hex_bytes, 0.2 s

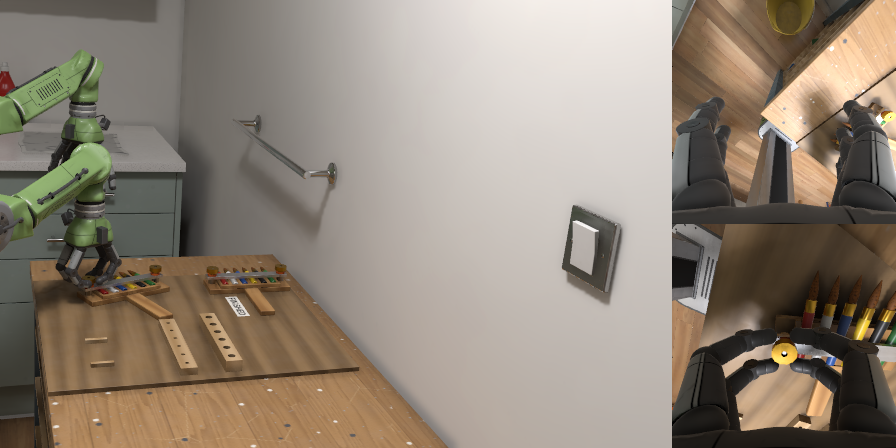R -449 659 1691, 0 100 0, 64 0 77, 12, tips 18 -14 131, 18 14 131, -18 14 131, -18 -14 131. L -543 511 1970, 0 100 0, 90 0 -44, 126, tips 18 74 147, 18 -74 147, -18 -74 147, -18 74 147. Base. Camera 701, 3 27 96, 100 -9 0

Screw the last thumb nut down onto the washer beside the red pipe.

8048027FD80B80F271E268008008008007EC7F28007EC8018008187F9800800800800800800000800800800800800800800800800800800800800800800
